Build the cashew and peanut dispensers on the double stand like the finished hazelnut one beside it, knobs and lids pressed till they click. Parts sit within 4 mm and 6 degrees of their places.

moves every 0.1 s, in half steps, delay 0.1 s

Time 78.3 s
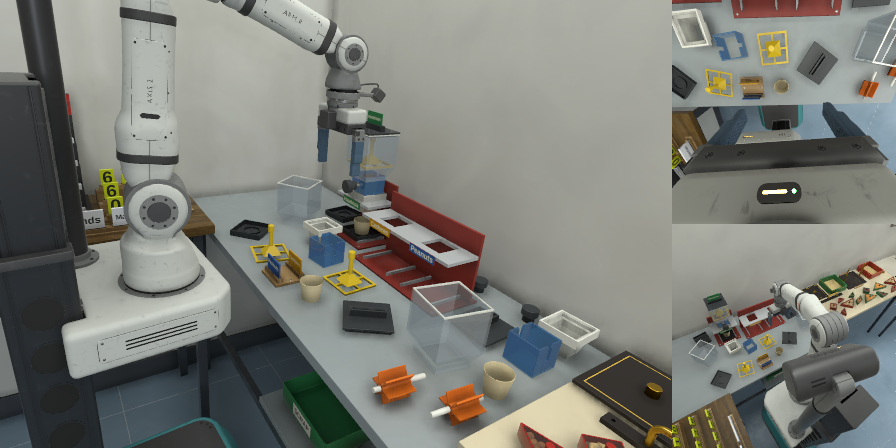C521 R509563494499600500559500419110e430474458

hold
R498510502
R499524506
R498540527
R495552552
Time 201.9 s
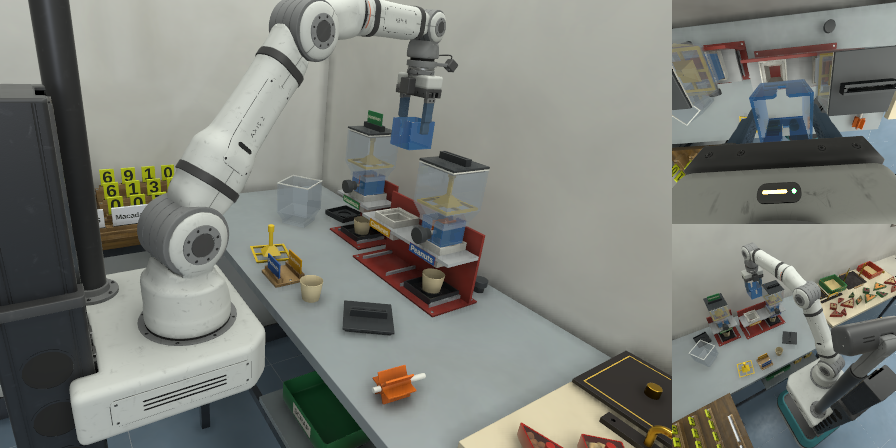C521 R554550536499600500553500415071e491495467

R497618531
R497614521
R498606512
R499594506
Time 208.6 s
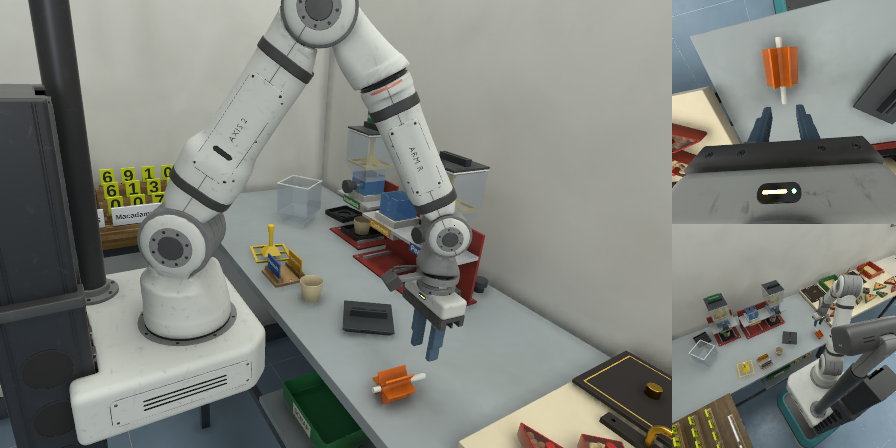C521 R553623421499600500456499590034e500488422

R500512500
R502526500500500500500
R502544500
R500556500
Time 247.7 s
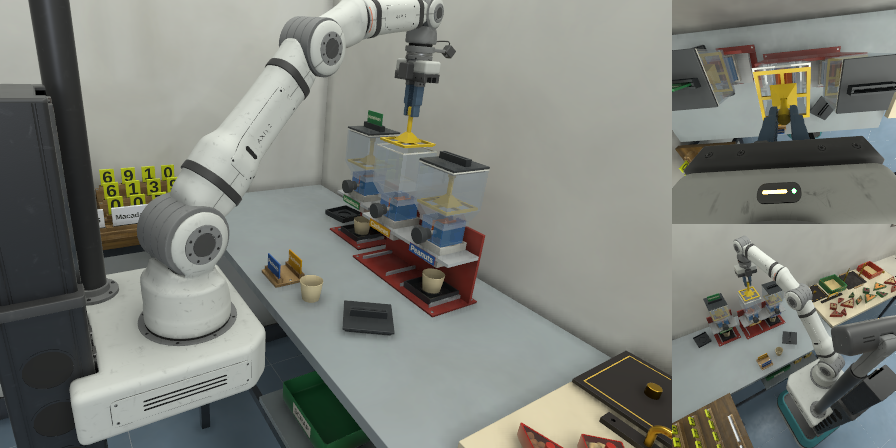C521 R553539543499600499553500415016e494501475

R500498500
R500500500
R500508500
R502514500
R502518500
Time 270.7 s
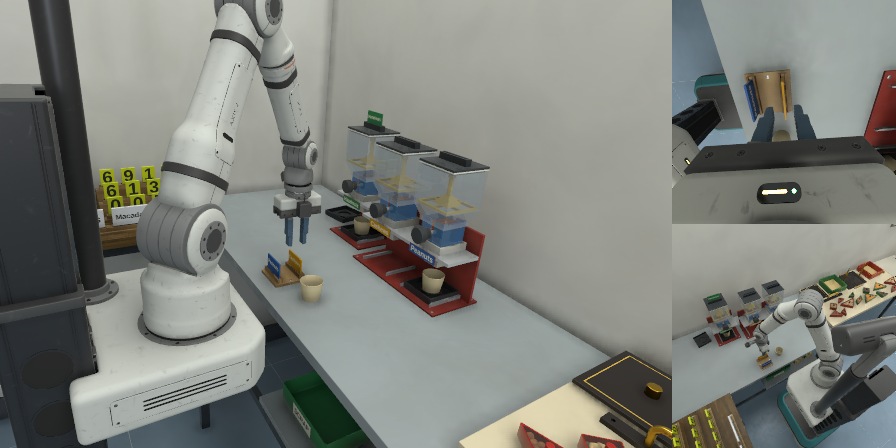C521 R487621518500600499585501553028e467487468

hold
R500510500
R500522500
R500536500
R500544500
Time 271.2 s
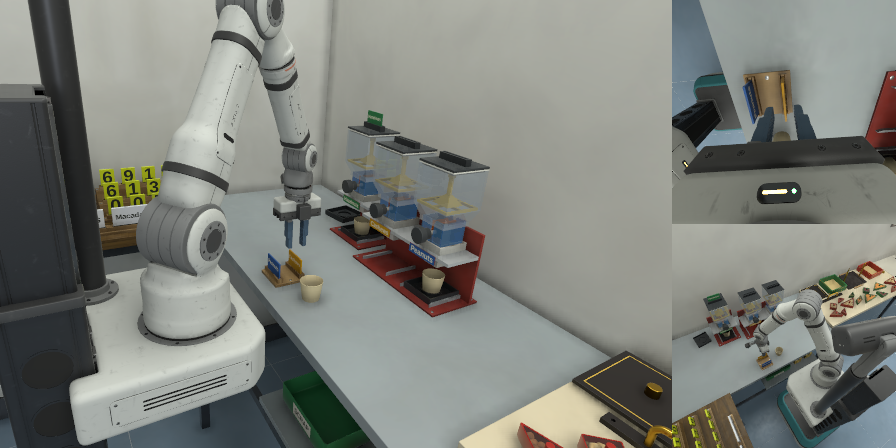C521 R487623518500600499585501553028e468488470

R500544500
R500536500
R500524500
R500516500
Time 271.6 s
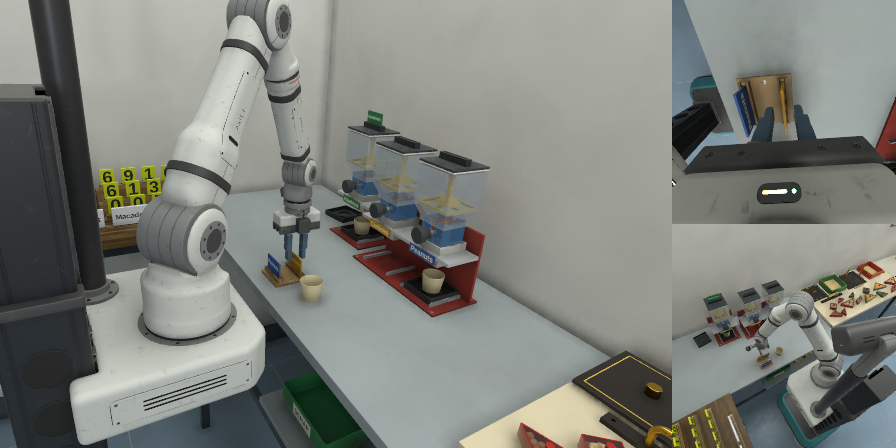C521 R487632518500600499585501553028e470492477

hold
hold
R500498500500500500472
hold
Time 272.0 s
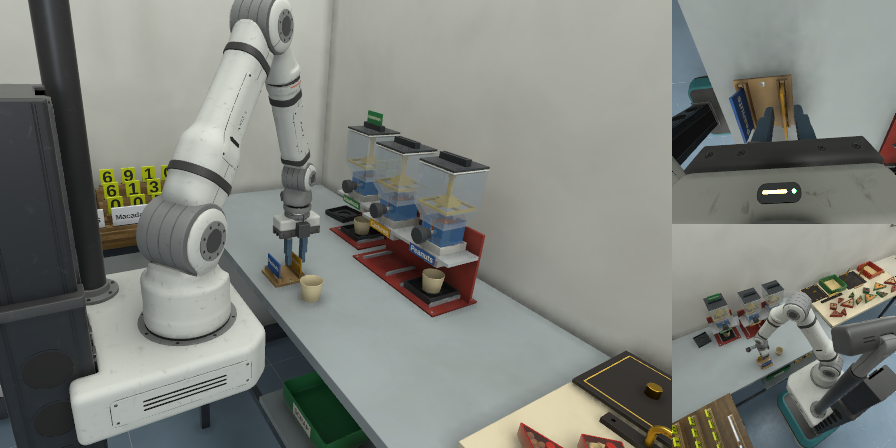C521 R487634518500600499585501553028e471494478

hold
hold
hold
hold
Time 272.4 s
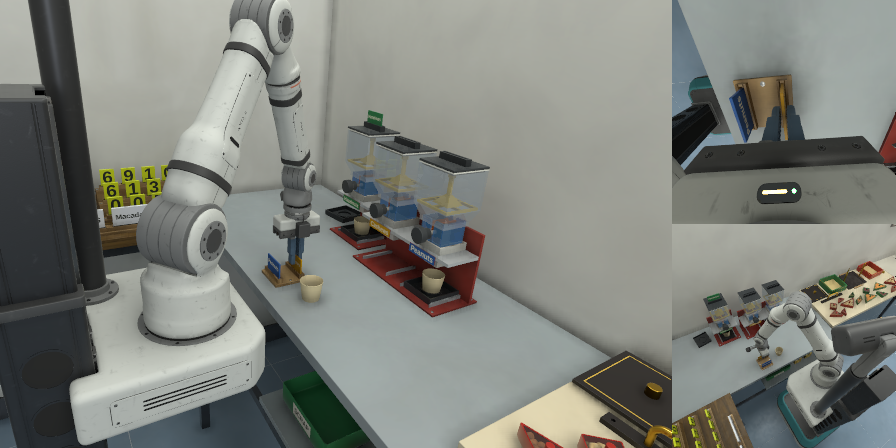C521 R487634518500600499585501553004e471494478

hold
hold
R500482500
R502460500
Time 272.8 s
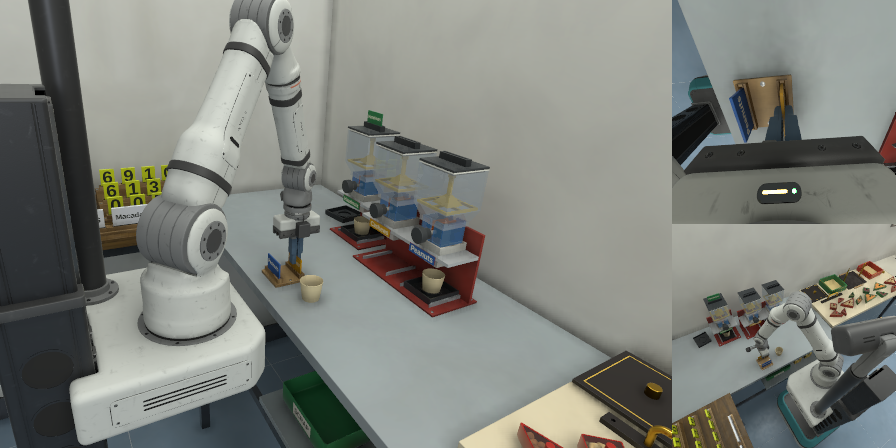C521 R487634518500600499585501553003e471494478

R506432499
R512410502
R521392505
R529384505
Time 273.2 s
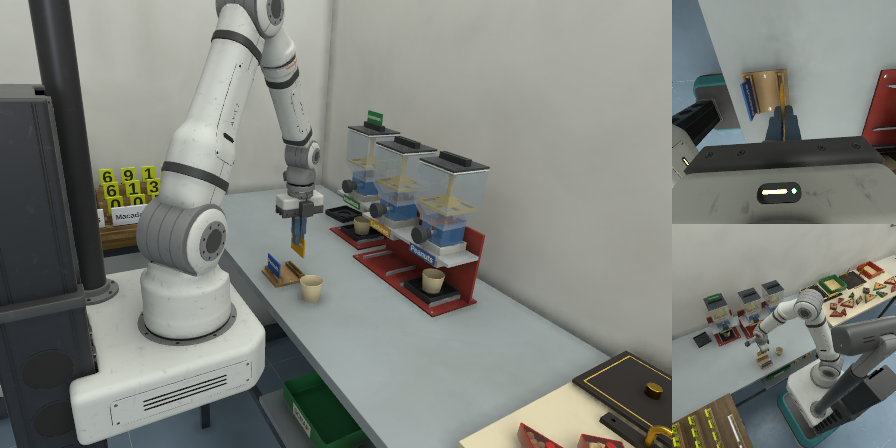C521 R489618519500600499585501553003e468487468

R536384508
R543386513
R549390516
R554392517
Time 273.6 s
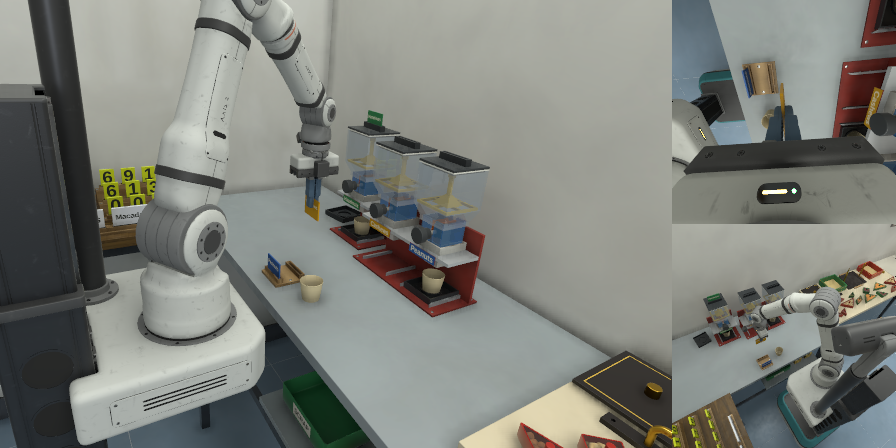C521 R497593521499600499585501553003e464480455

R560396520
R567400523
R573406526
R578410529
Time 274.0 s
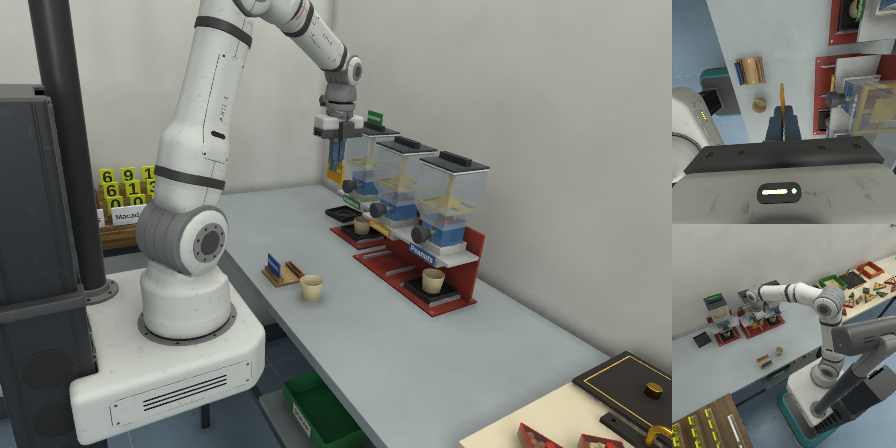C521 R510570526499600499585501553003e465479451

R585416532
R589422534
R593428537
R594434539
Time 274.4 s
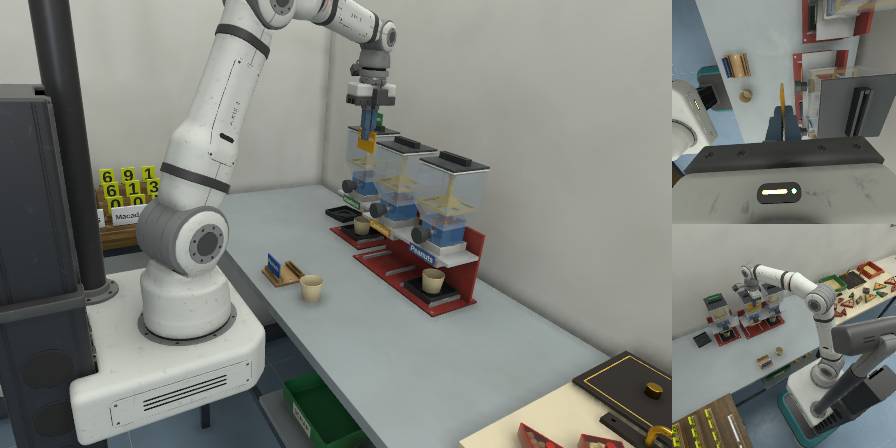C521 R529551533499600499585501553003e473483457

R591446537
R585460534
R570480529
R550500522
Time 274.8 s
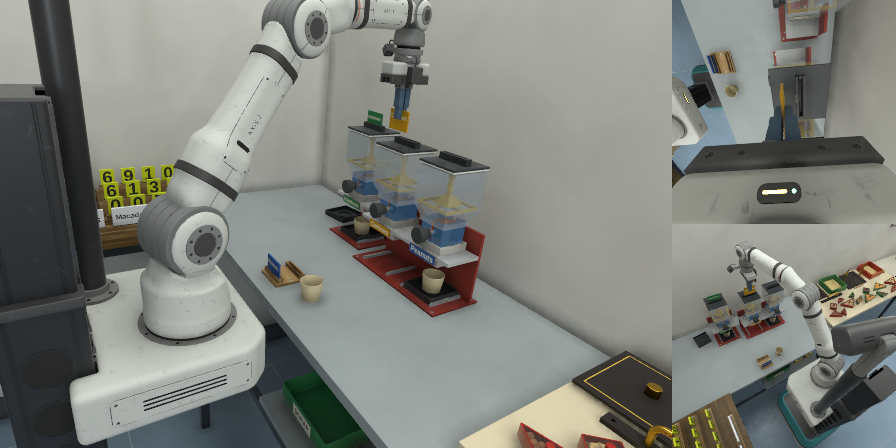C521 R547540540499600499585501553003e487494469

R529514513
R511520504
R500514502
hold
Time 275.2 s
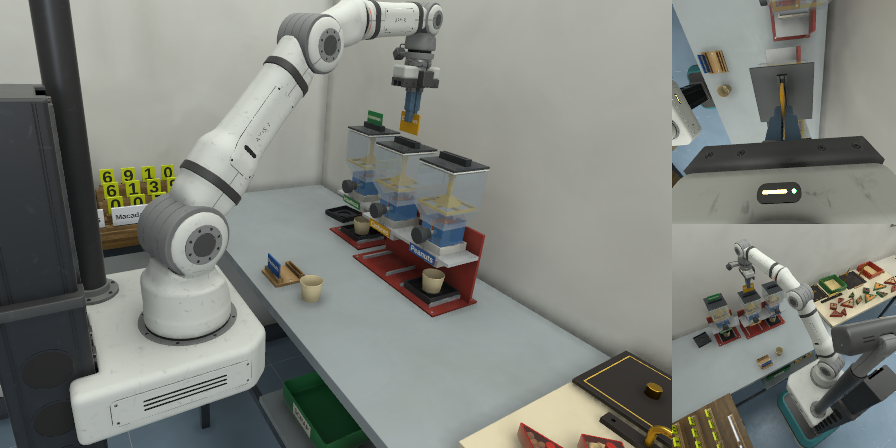C521 R553543542499600499585501553003e493500474

hold
hold
R500510500
R502520500
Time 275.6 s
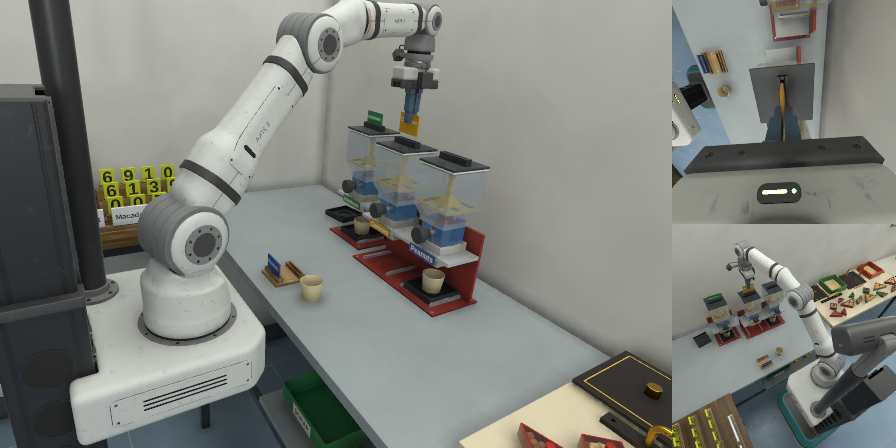C521 R553543543499600499585501553003e493500474

R502524500
R500524498
R498522498
R500518500
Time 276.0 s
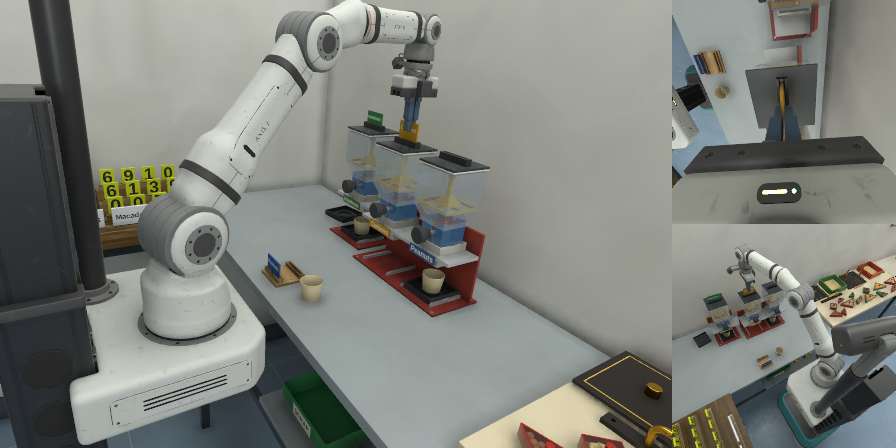C521 R553549542499600499585501553003e493499473

R500510500
hold
hold
R500502500500500500517
hold
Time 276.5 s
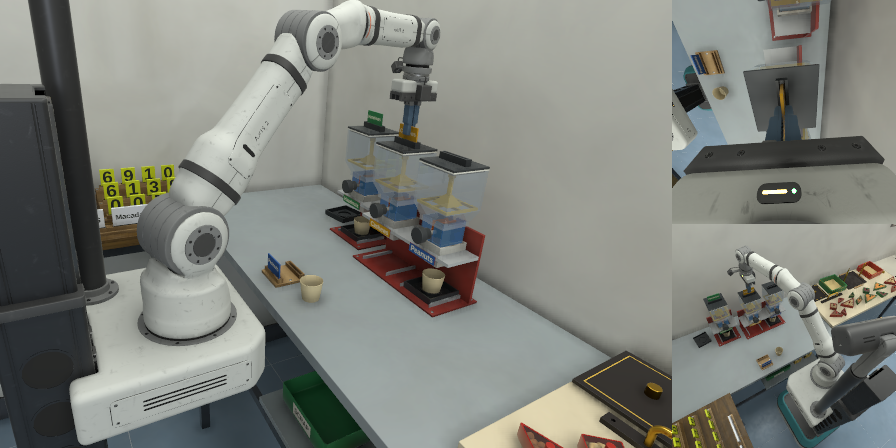C521 R553550542499600499585501553003e492499473

hold
hold
hold
hold
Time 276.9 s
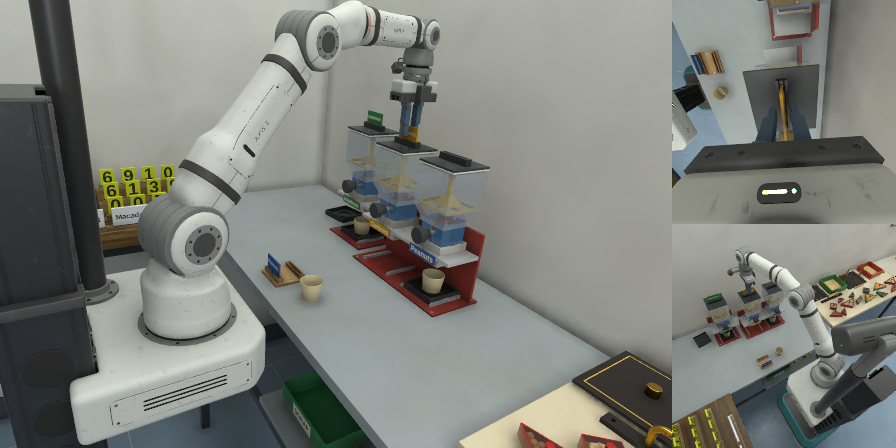C521 R553551542499600499585501553020e492499473

R500498500
hold
hold
hold
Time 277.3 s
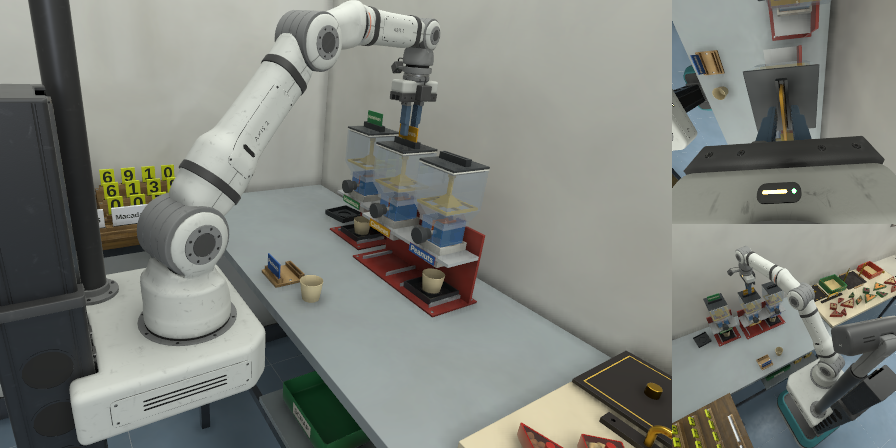C521 R553551542499600499585501553020e492499473

R500484500
R500466500
R495458497
R487462494
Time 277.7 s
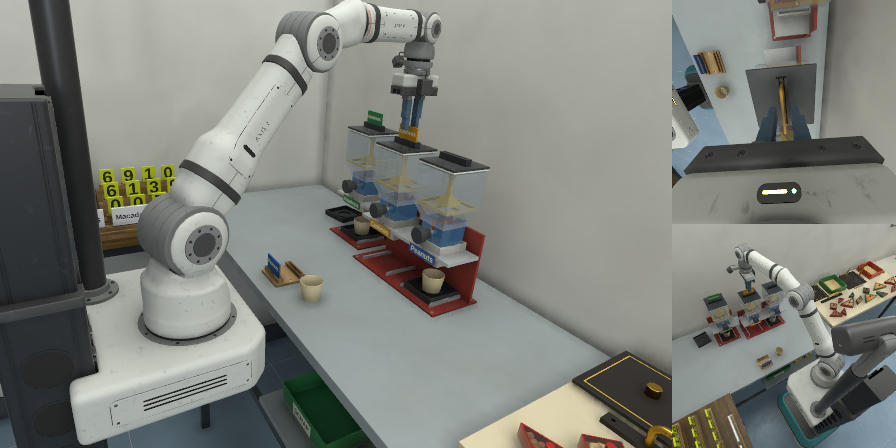C521 R553546543499600500585501553020e493499473

R467482487
R446508481500500500508
R424534472
R413550468
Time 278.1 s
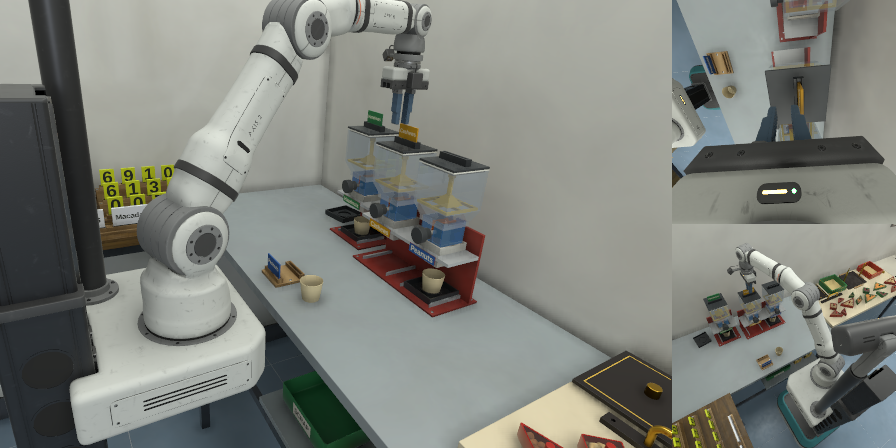C521 R544545539499600500585501553020e487494469

R409560465
R409566465
R411570466
R413572466
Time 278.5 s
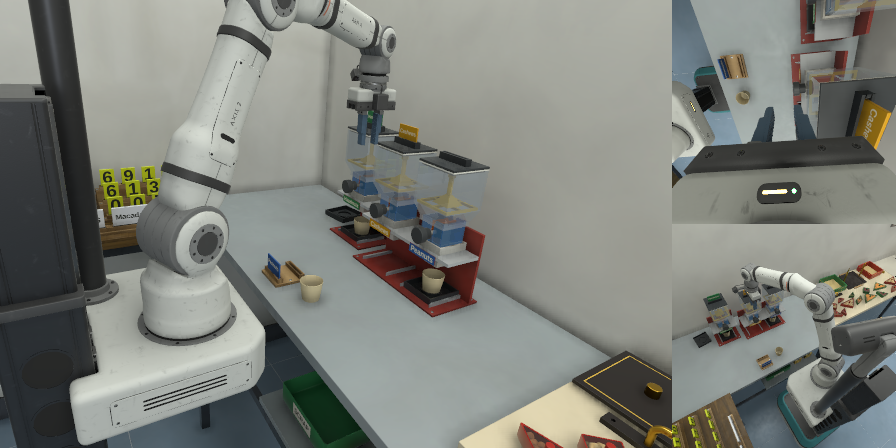C521 R524558532500600500585500553028e474484458

R415574466
R417574467
R417576467
R419578467
